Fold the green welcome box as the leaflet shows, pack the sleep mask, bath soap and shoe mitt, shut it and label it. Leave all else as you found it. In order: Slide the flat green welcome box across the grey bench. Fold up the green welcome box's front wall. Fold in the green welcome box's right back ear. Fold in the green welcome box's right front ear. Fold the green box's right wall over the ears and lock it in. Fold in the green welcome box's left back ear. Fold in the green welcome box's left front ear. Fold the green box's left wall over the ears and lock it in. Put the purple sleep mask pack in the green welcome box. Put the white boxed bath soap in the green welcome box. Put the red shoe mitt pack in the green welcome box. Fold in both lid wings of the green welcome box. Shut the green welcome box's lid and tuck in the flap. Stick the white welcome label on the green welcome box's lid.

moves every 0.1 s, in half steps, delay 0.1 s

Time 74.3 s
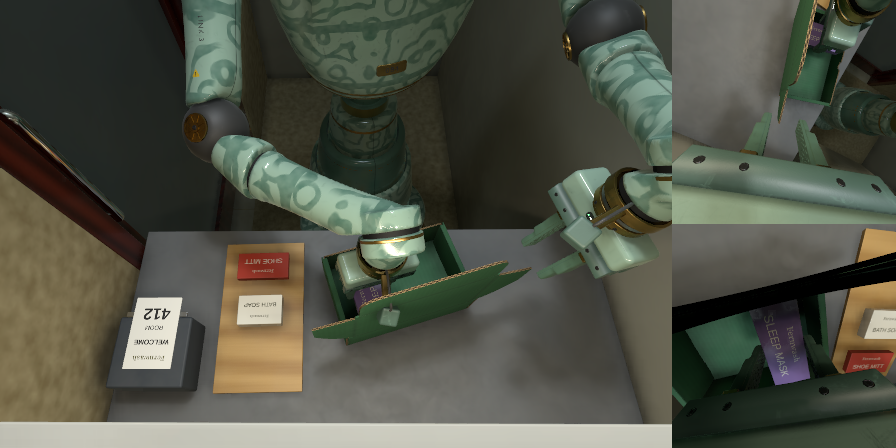C564 R512673304492600497405491471054e457620347 L566632302473596498473495596035e591601371

R500538502
R500534502500500500500
R500526502
R500516500500500500507
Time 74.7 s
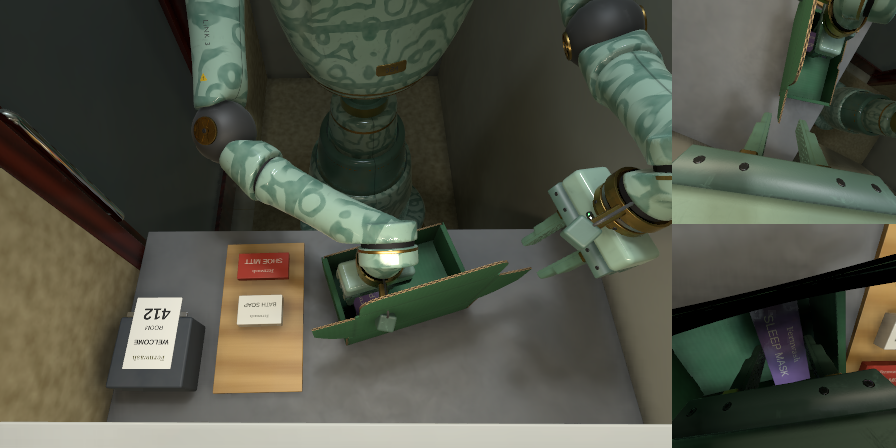C564 R512682304492600497405491471054e459623349 L566632302473596498473495596035e591601371

R500508500
hold
hold
R498496500
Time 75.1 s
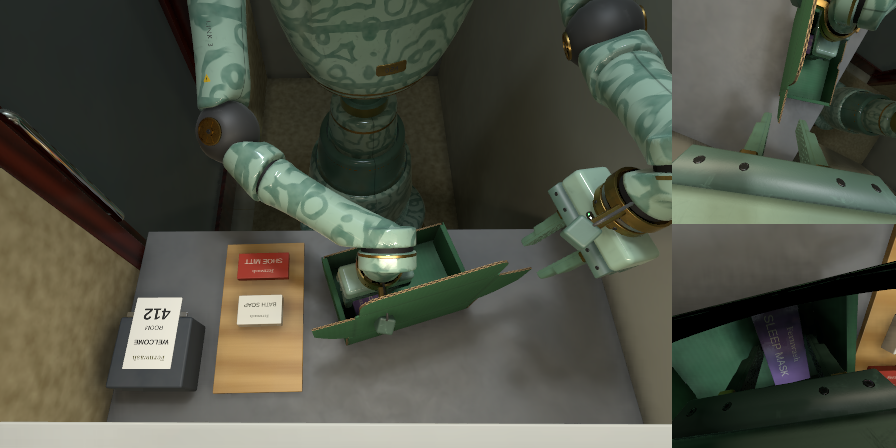C564 R512684304492600498405491471061e460623350 L566632302473596498473495596035e591601371

R498484500
R500466502
R500438502
R496412500498500500508
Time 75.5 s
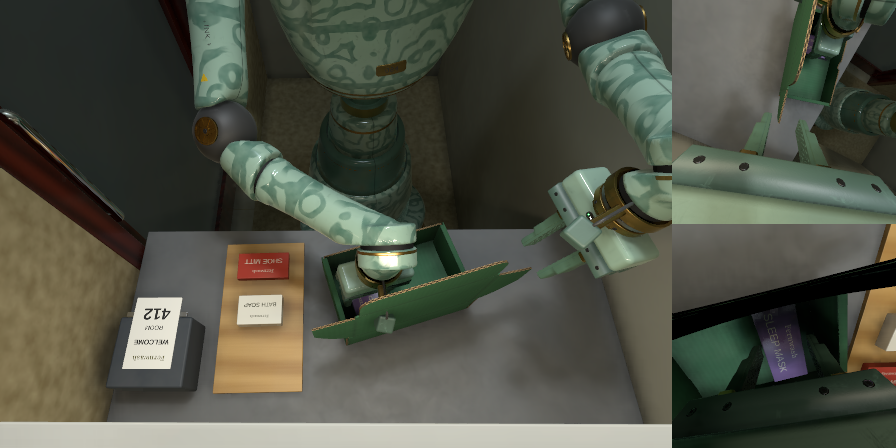C564 R512681304492600497405491471061e459622349 L566632302473596498473495596035e591601371

R480406498492506497500
R458418498487514493518
R422454497477522488500e400502521
R394492494467528485509
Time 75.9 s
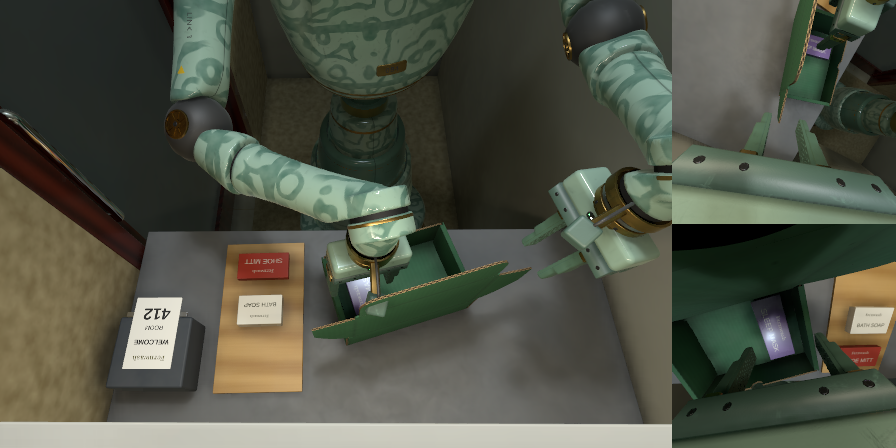C564 R507662303494599491403493477088e449616346 L566632302473596498473494596035e591601371

R384514491471526487500
R385522487479520490500
R391528482488512495500
R397532480494504497500
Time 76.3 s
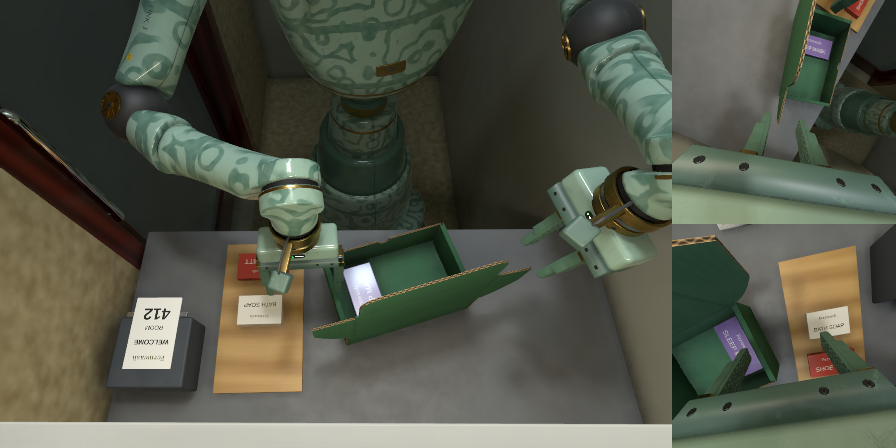C564 R483663301501596471400500496097e424619358 L566632302473596498473495596035e591601371

R421526485
R447516491
R474508496
hold
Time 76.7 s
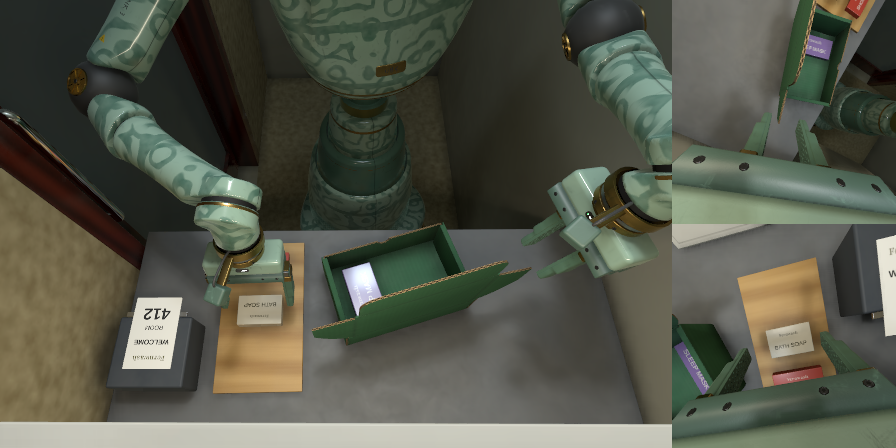C564 R465669297502595469400501497097e413617365 L566632302473596498473495596035e591601371

hold
hold
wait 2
R502498502
hold
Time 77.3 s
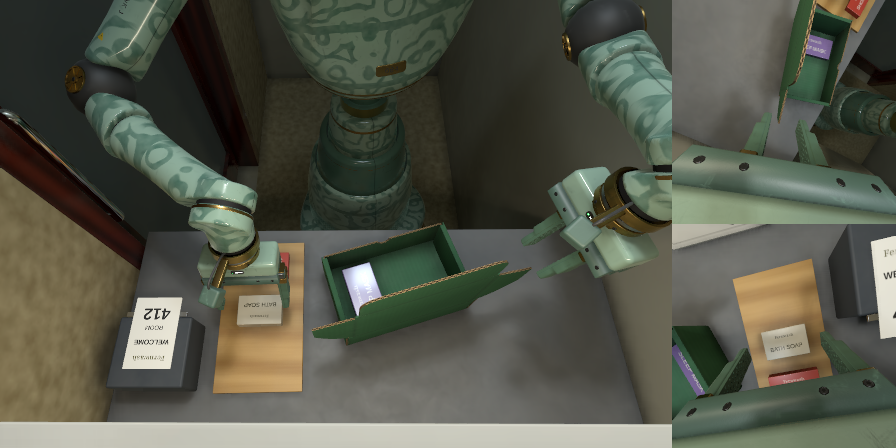C564 R465669297501595469400501498097e413617365 L566632302473596498473495596035e591601371

hold
hold
R500506502
R500516502500500502496
R500530502
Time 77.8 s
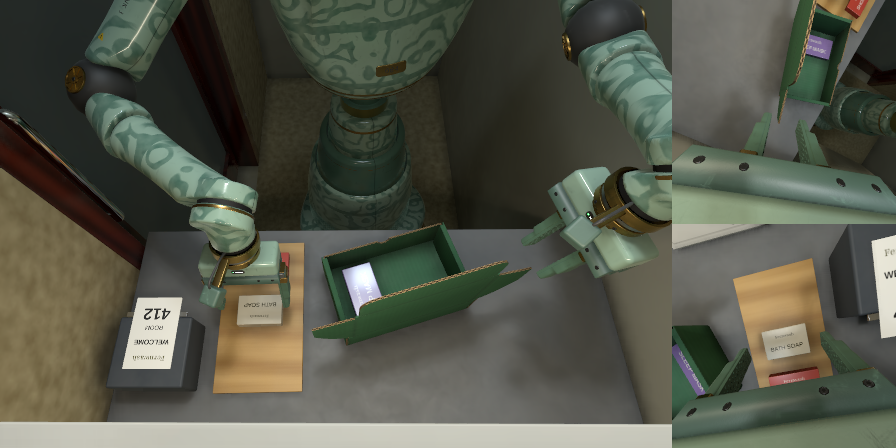C564 R465670297501595469400501498097e413617365 L566632302473596498473495596035e591601371

R502540504500502500496
R500544504
R500542504
R502534502
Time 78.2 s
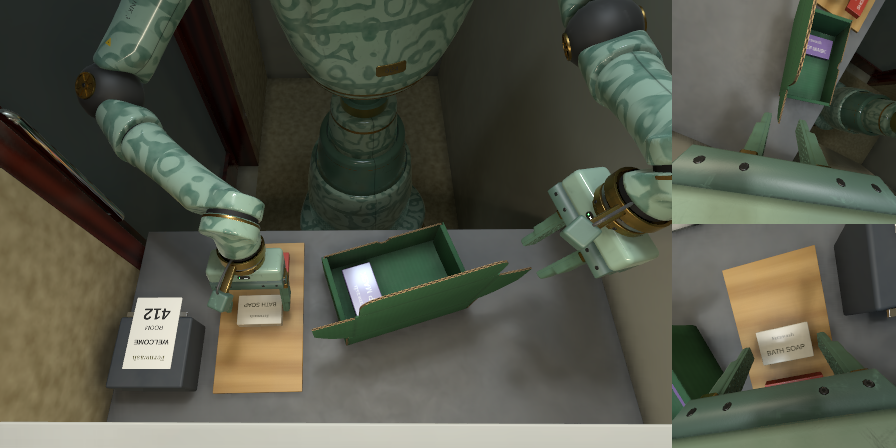C564 R465678297500595469400500498089e414620366 L566632302473596498473495596035e591601371

R502520502500500500500
R500510502
hold
hold
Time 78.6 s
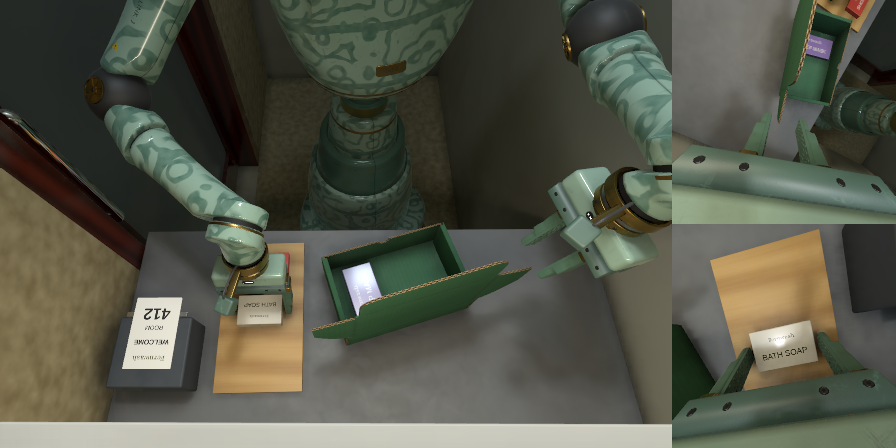C564 R465684298500595469400500498089e416622367 L566632302473596498473495596035e591601371

R500498500500500500497
hold
hold
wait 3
R500498502500500500497
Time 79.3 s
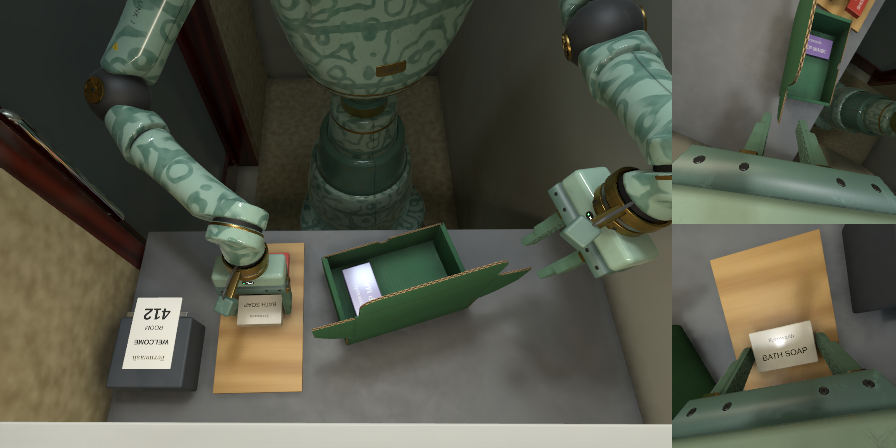C564 R465684298500595469400500498086e416622367 L566632302473596498473495596035e591601371

hold
R500500500500500500497
R500500500
R500498502500500500497
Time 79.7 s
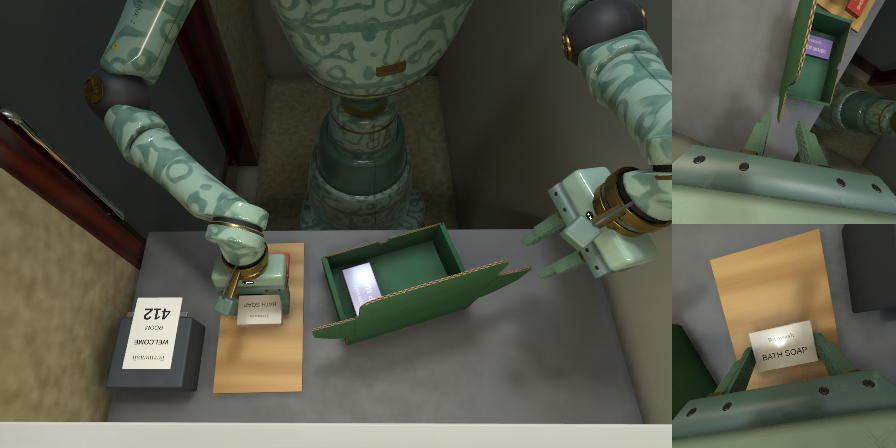C564 R465684298500595469400500498080e416622367 L566632302473596498473495596035e591601371

R500498502
R500498500500500500497
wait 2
R500488502
R500474502
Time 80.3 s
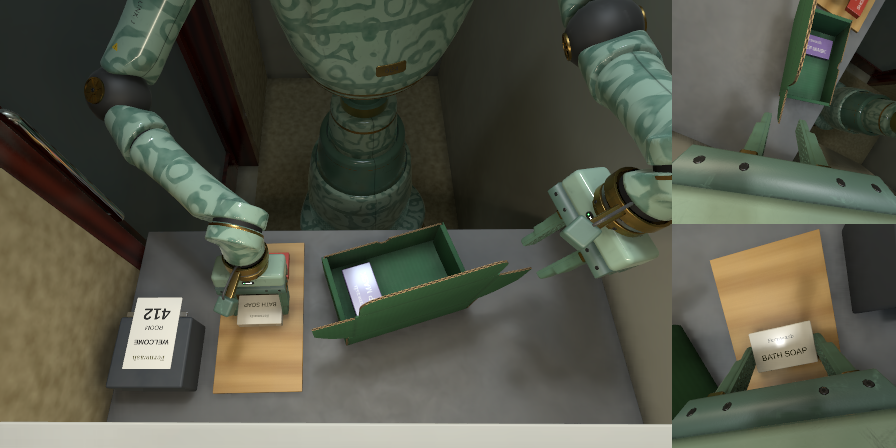C564 R465684298500595469400500498078e416622367 L566632302473596498473495596035e591601371

R500458500
R500446500
R500452500
R500468500
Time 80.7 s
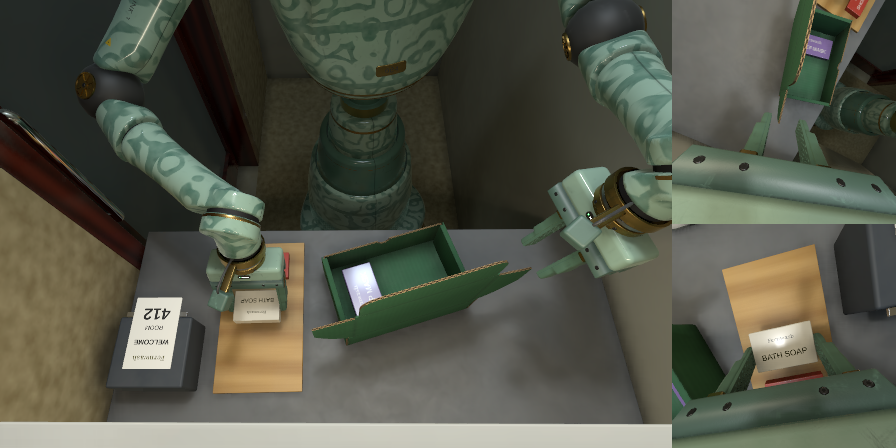C564 R465675298500595469400500498078e414619366 L566632302473596498473495596035e591601371

R500484500
hold
hold
hold
Re511522511
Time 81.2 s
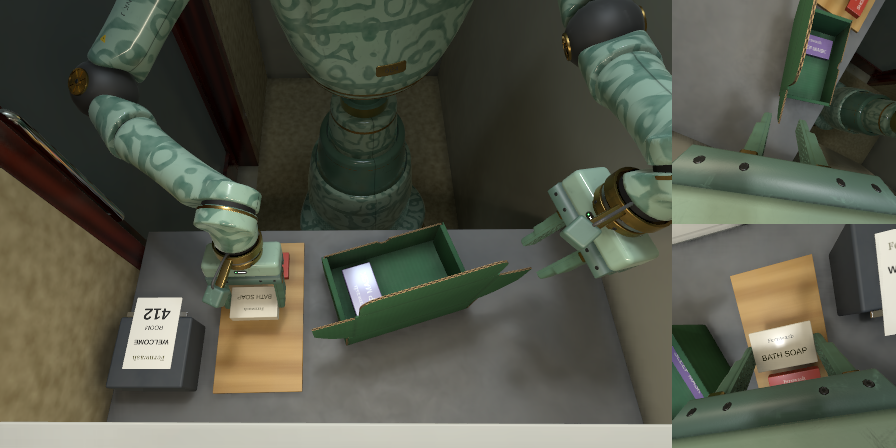C564 R465671298500595469400500498078e413617365 L566632302473596498473495596035e591601371

Re522542520
Re526548522
Re530548521
Re536548521
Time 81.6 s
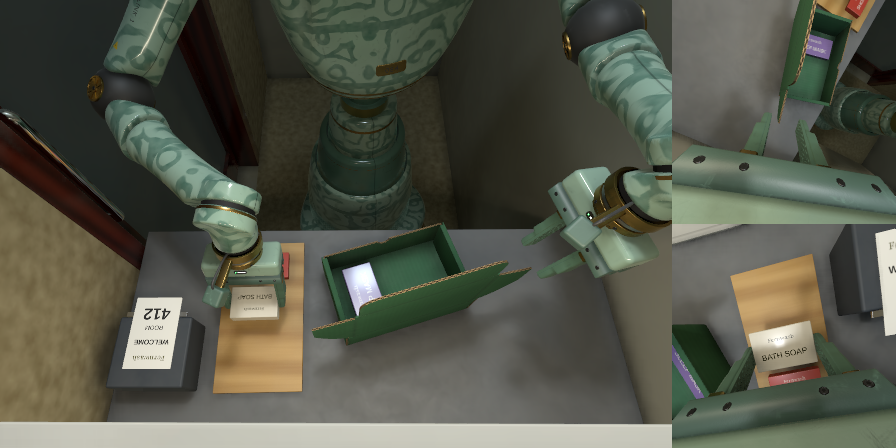C564 R465671298500595470400500498078e417625369 L566632302473596498473495596035e591601371

Re540546522
hold
Re512510505
hold
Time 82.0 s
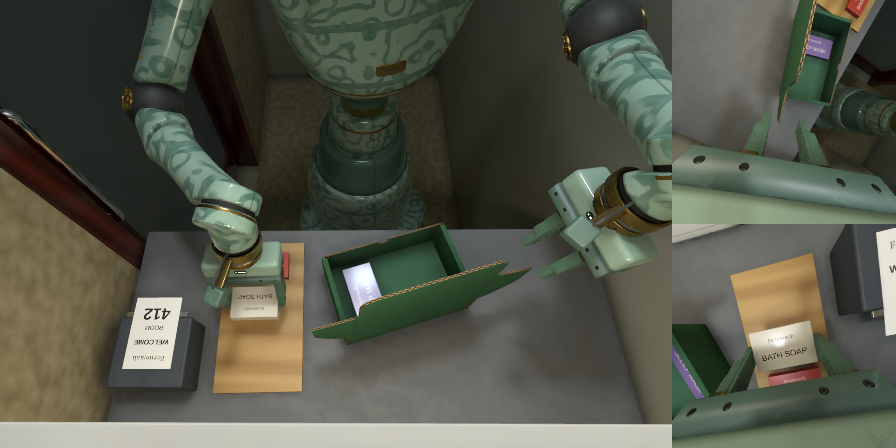C564 R465671298500595470400500498078e424633373 L566632302473596498473495596035e591601371

hold
hold
R516490505500496500500
R537482509500490500500
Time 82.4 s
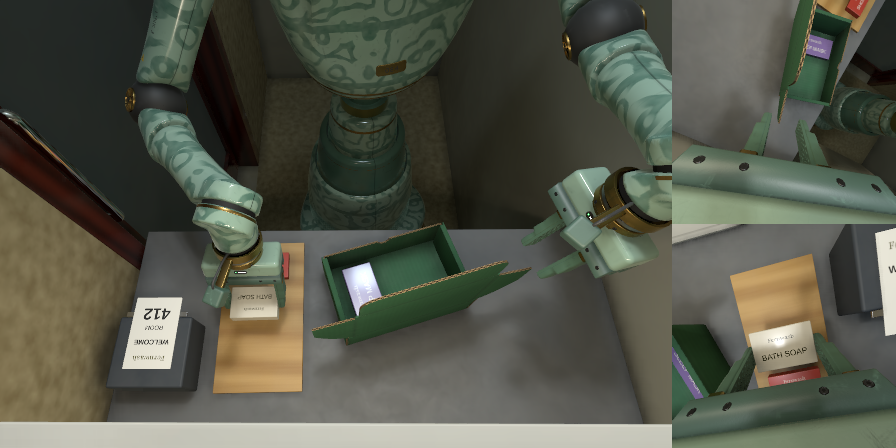C564 R465671298500595469400500498078e425634373 L566632302473596498473495596035e591601371

R563472514500484500500
R585464518500480500500
R599468517498480500500
R605476514500482500500
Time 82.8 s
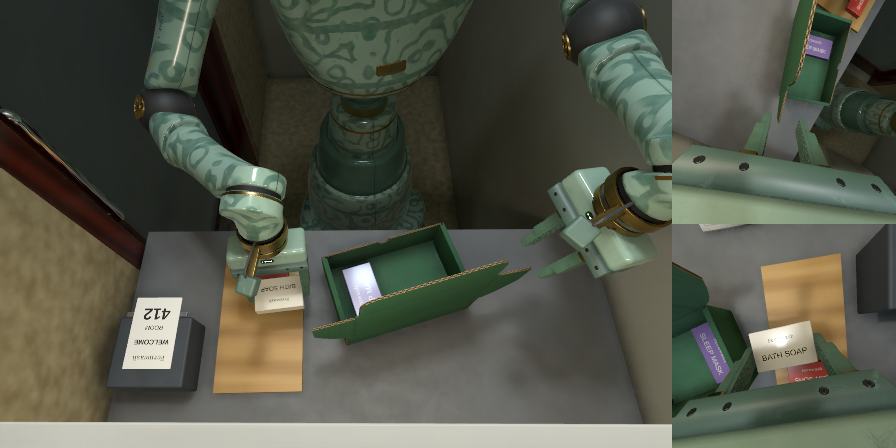C564 R478666301504595470401500487078e430634369 L566632302473596498473495596035e591601371

R608486510500486500500
R606494508500492500500
R608500508500494498500
R608502508498494498500
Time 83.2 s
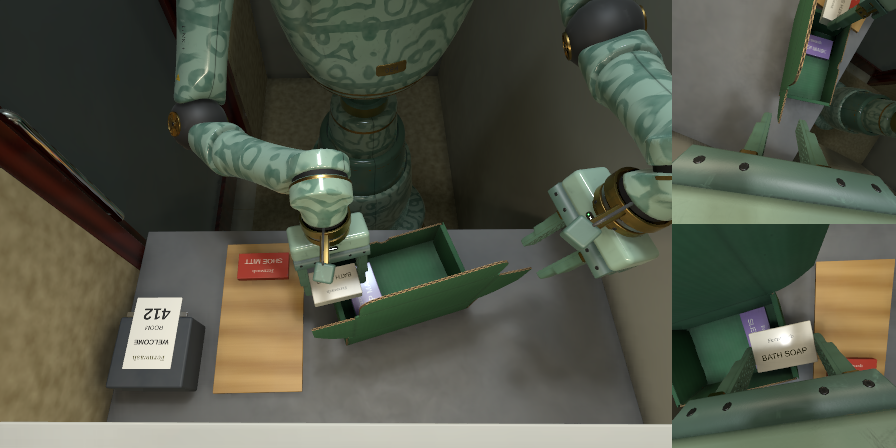C564 R501663303506595470403499477078e446635363 L566632302473596498473495596035e591601371

R606502508498494498500
R604504508500494500500
R594516505500496500500
R574532499
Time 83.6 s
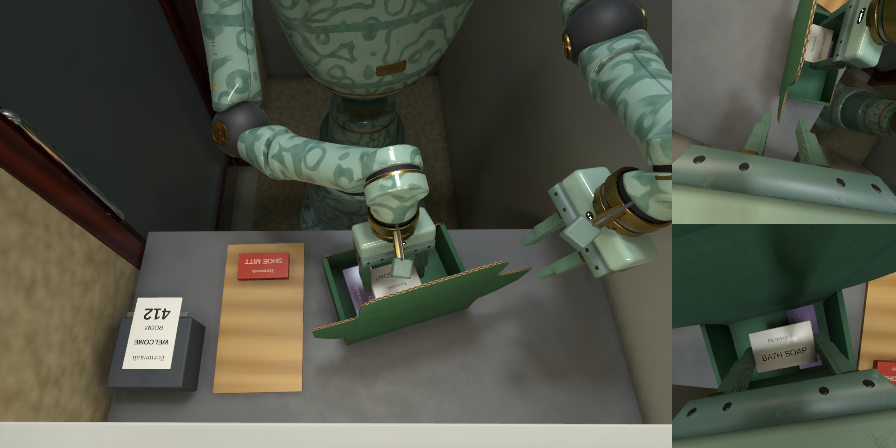C564 R525664305508595470404499472078e464634360 L566632302473596498473495596035e591601371

R545548494498498498500
R515558491
R501554494
R498544498
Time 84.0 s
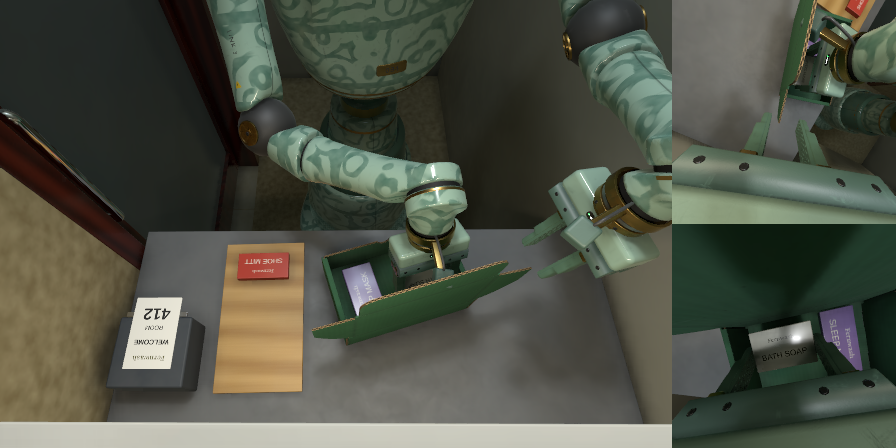C564 R536674303508595470404499471078e472633360 L566632302473596498473495596035e591601371

R498538500
R498534502
R498526502
R498516500500500500506
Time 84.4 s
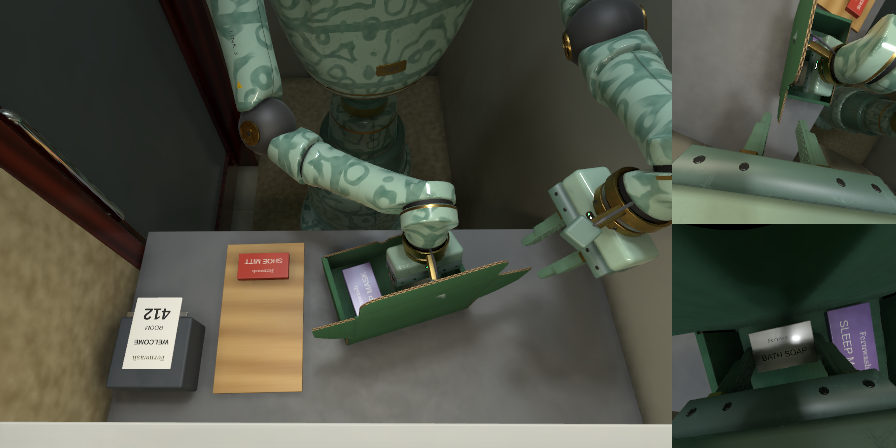C564 R536683303509595470404500471078e472634361 L566632302473596498473495596035e591601371

hold
R500500502
R500500502
R498498500
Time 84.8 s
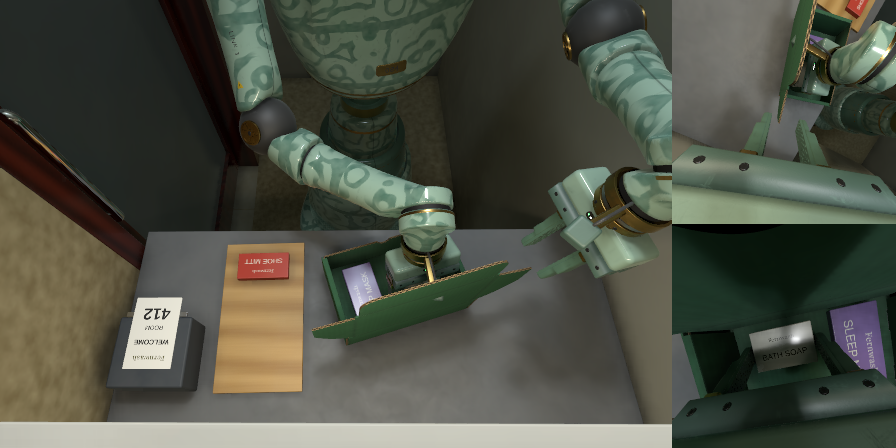C564 R536685303509595470404500471084e472635361 L566632302473596498473495596035e591601371

R500486500
R500468502
R499440506
R491416507500500500505
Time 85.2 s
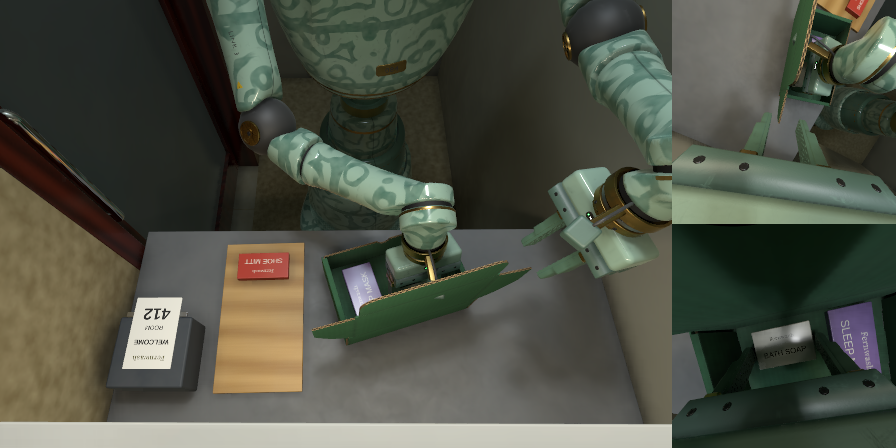C564 R536682303509595470404500471084e472634361 L566632302473596498473495596035e591601371

R465418509500504500500
R435432508500510500507
R407458501502516500500e439510504
R390486498502520500507
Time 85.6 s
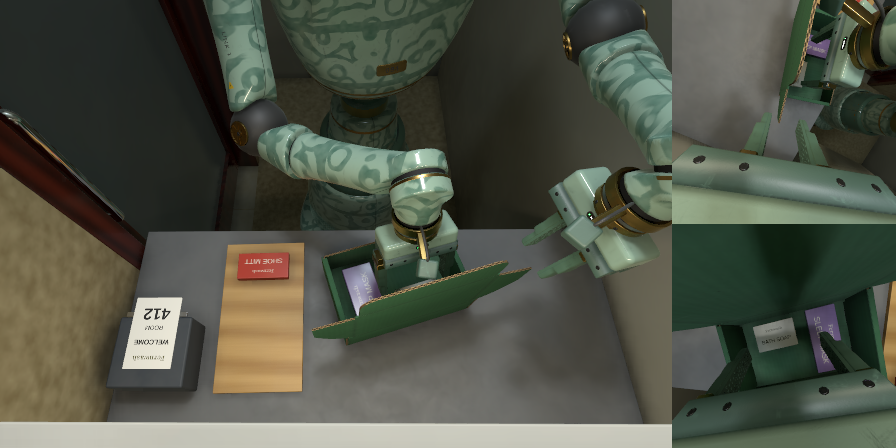C564 R529665305508595469403500474095e467635361 L566632302473596498473494596035e591601371

R382496495500520502500
R384498497500518502505
R385500503502518500500
R384506511502516500500
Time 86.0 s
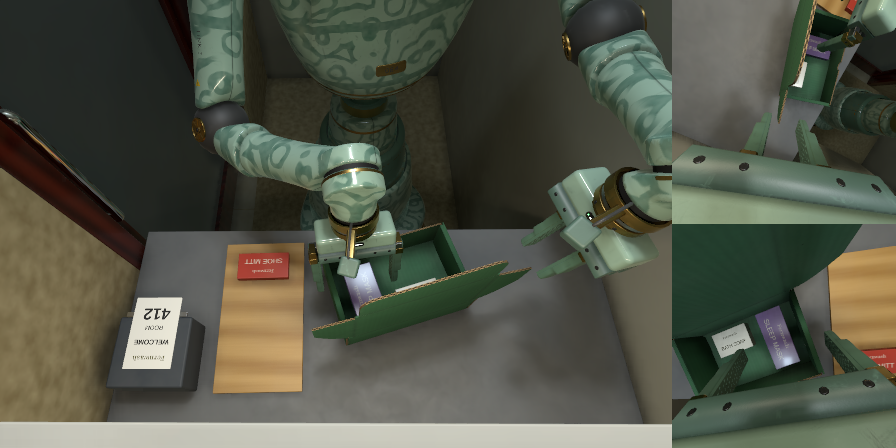C564 R504662304504595468401500488107e450637364 L566632302473596498473495596035e591601371

R389516526502512502500
R398524541500508502500
R401530553
R414532556
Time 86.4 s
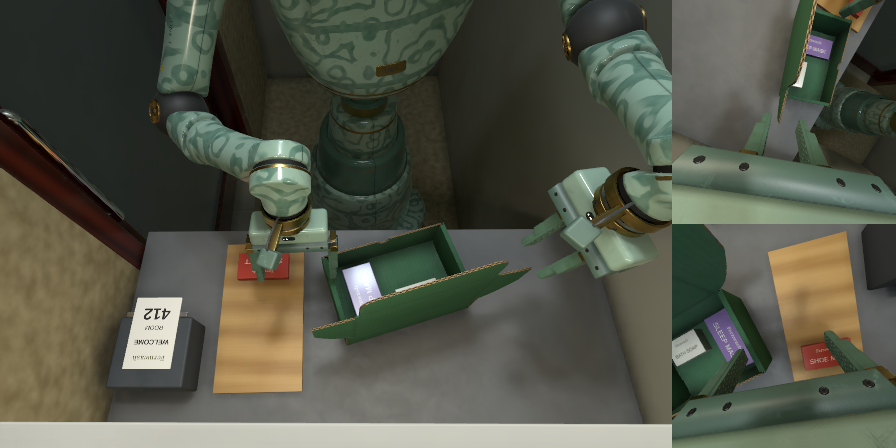C564 R480666309501595469400500497107e430638374 L566632302473596498473494596035e591601371

R436526544
R459516530
R481508514
R493504505
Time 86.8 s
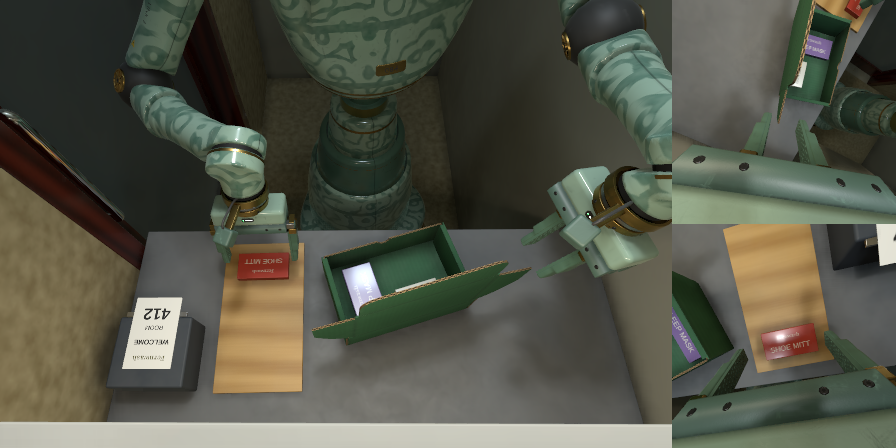C564 R465671319501595468400500497107e415635386 L566632302473596498473495596035e591601371

hold
hold
R500498500
hold
R500504500
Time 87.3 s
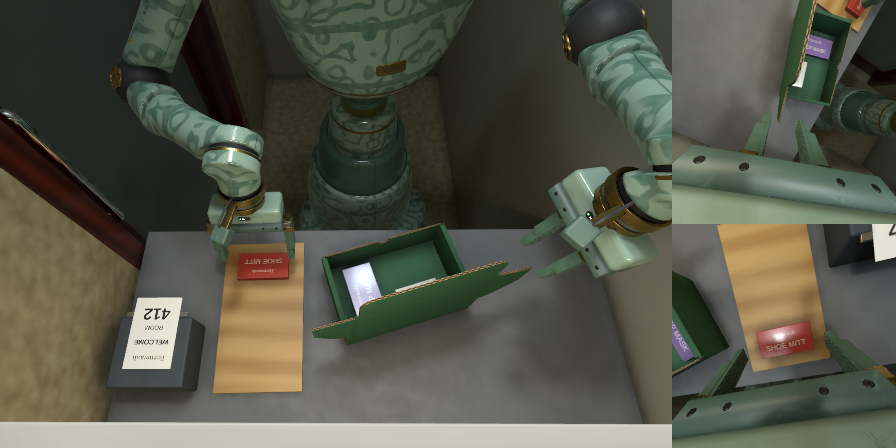C564 R464672319501595469400500498107e415635387 L566632302473596498473495596035e591601371

R500510500
R500520502e509510509
R500532502502502500500
R502536500
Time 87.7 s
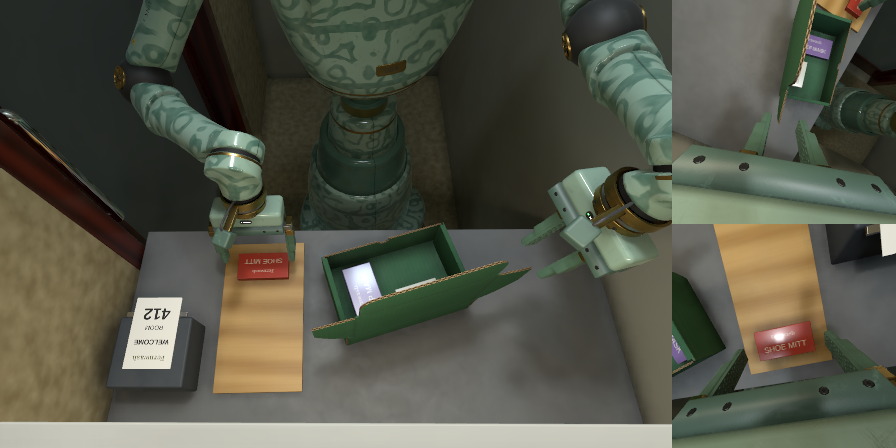C564 R464675319500595469400500498107e415636388 L566632302473596498473495596035e591601371

R500538500
R500534500
R500524500500500498500
R500514502
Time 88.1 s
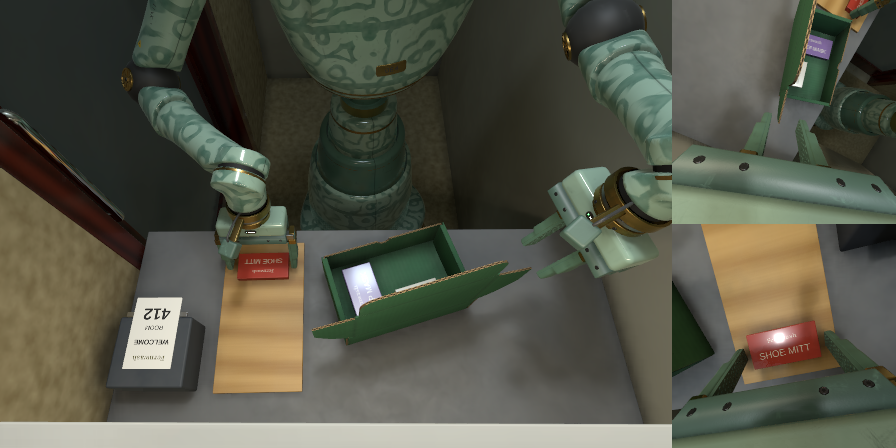C564 R464683319500595470400500498107e417638390 L566632302473596498473495596035e591601371

hold
hold
R502498500500500500497
hold
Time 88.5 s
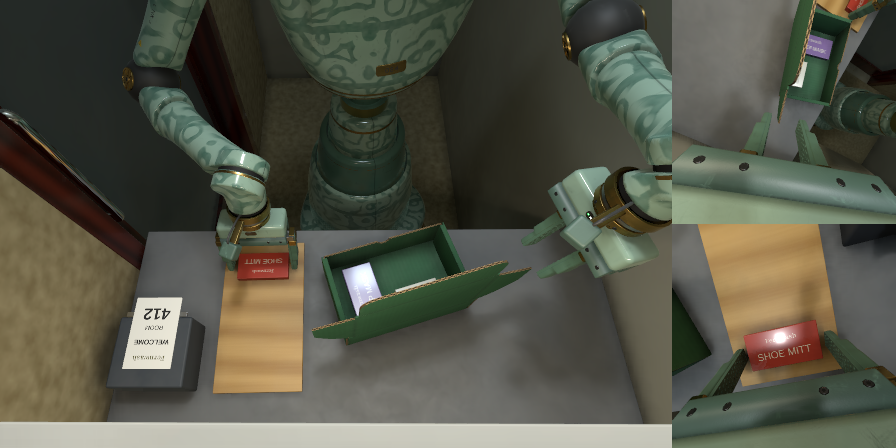C564 R464684319501595470400500499107e417638391 L566632302473596498473495596035e591601371

R500498500500500500497
R500498500500500500497
R500498500500500500497
R500500502500500500497
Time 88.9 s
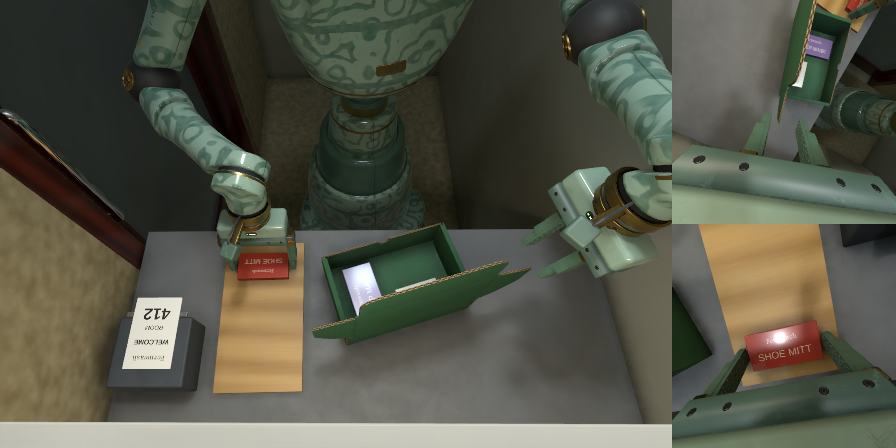C564 R464684319501595470400500499100e417638390 L566632302473596498473495596035e591601371

R500500502498500500497
R500498500498500500497
R500498500500500500497
R500500500500500500497
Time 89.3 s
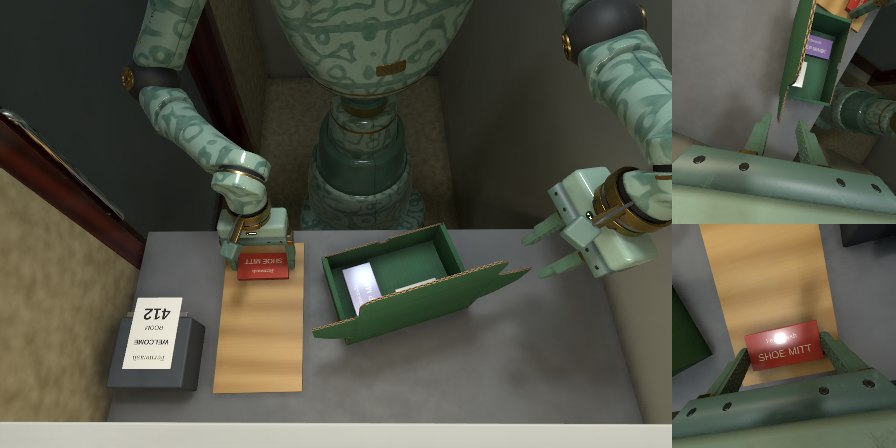C564 R464684319501595469400500499095e417638391 L566632302473596498473495596035e591601371

hold
R500500502500500500497
R500500502500500500497
R500500502500500500497
R500498500500500500497
R500488500500500500497
R500476500500500500497
R500458500
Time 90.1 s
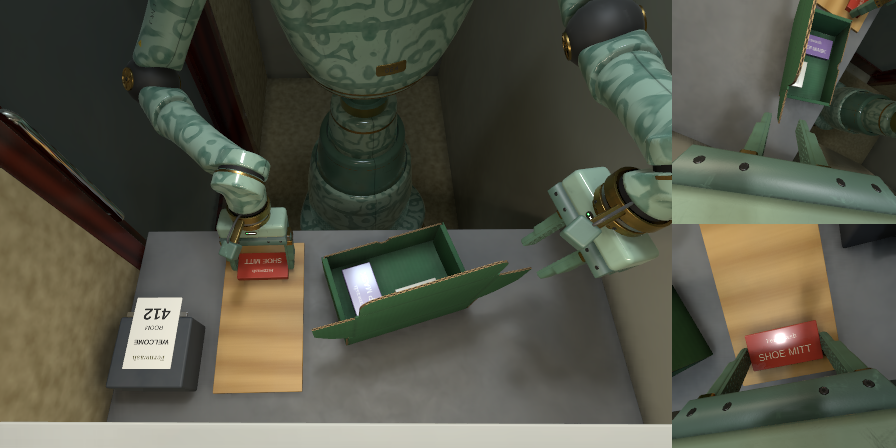C564 R464683319501595469400500499094e417638391 L566632302473596498473495596035e591601371

R500446500500502500497
R500454500
R498468500
R500484500
